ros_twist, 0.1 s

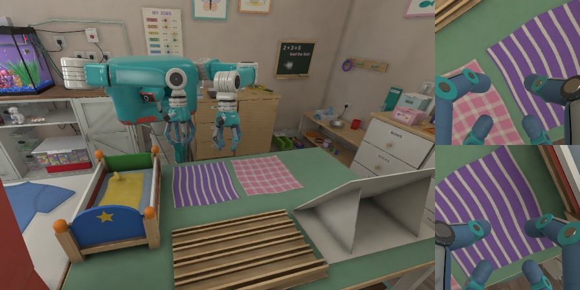R 495 -14 198, 18 -4 -98, -98 -5 -17, 44, tips 0 -28 123, 29 0 123, 0 29 123, -29 0 123. L 594 124 198, 19 -4 -98, 4 -100 5, 44, tips 0 29 123, 29 0 123, 0 -29 123, -28 0 123. Base. Camera 1118 -178 546, -78 39 -50, 44 90 3

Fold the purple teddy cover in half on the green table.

right_twist: {linear: {x: 0.008, y: -0.013, z: -0.037}, angular: {x: -0.01, y: 0.15, z: 0.55}}
right_gripper: {position: 0.044}
right_thumb: {thumb_x: 0.000, thumb_y: 0.000, thumb_z: 0.000}
right_index: {index_x: 0.000, index_y: 0.000, index_z: 0.000}
right_middle: {middle_x: 0.000, middle_y: 0.000, middle_z: 0.000}
right_ring: {ring_x: 0.000, ring_y: 0.000, ring_z: 0.000}
left_twist: {linear: {x: -0.053, y: 0.029, z: -0.037}, angular: {x: -0.01, y: 0.12, z: 0.50}}
left_gripper: {position: 0.044}
left_thumb: {thumb_x: 0.000, thumb_y: 0.000, thumb_z: 0.000}
left_index: {index_x: 0.000, index_y: 0.000, index_z: 0.000}
left_middle: {middle_x: 0.000, middle_y: 0.000, middle_z: 0.000}
left_ring: {ring_x: 0.000, ring_y: 0.000, ring_z: 0.000}
cmd_vel: {linear: {x: 0.000, y: 0.000}, angular: {z: 0.00}}
